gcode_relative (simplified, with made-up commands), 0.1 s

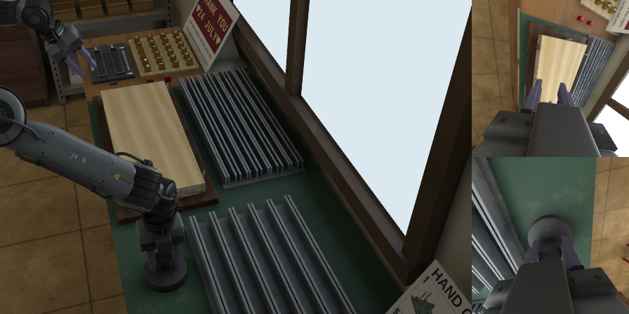R 367 -388 49, 0 0 -100, -100 0 0, 41. L 289 259 199, 48 0 -88, 88 0 48, 34. Base. Camera 271 -1210 1021, 24 73 -64, 95 -30 0

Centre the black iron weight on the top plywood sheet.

T1 G91 G1 X0.0 Y0.0 Z0.0 A0.0 B0.0 C0.0 S0.0
